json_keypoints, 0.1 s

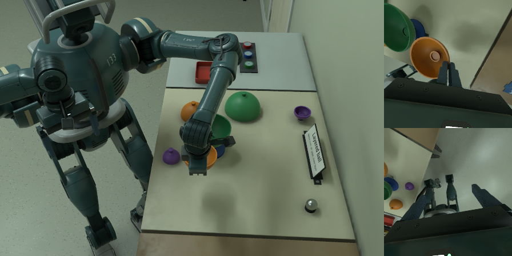R 314 -160 338, 0 0 -100, 0 -100 0, 110. L 466 122 167, -21 20 -96, 73 -62 -29, 5. Base. Camera 1031 -317 1039, -57 42 -70, 61 80 -2
{"right": {"points": [314.4, -159.8, 458.0, 314.4, -94.5, 338.1, 314.5, -224.5, 337.9]}, "left": {"points": [490.9, 98.8, 282.1, 475.4, 114.6, 163.5, 456.8, 130.2, 170.7]}, "base": [0.0, 0.0, 0.000]}

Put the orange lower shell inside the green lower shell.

{"right": {"points": [314.4, -159.5, 458.0, 314.4, -94.4, 338.1, 314.4, -224.4, 337.9]}, "left": {"points": [462.8, 135.9, 300.2, 443.9, 153.1, 182.5, 429.1, 165.4, 188.4]}}
